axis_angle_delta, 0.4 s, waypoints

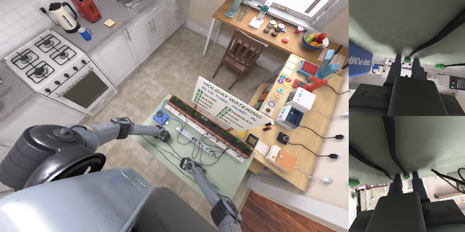R 235 -227 898, 18 -77 -61, 97 22 0, 25. L 250 327 898, -4 79 -61, -100 -5 0, 25. Base. Camera 202 31 1891, 25 19 -95, 60 -80 0

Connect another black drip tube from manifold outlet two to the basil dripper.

right position: 0.1 -0.1 -0.1; rotation: 0.80 0.59 0.00 0.5; gripper: 0.0
left position: 0.0 0.0 -0.1; rotation: -0.99 0.13 0.00 0.7; gripper: 0.3
base: 0.0 0.0 0.0
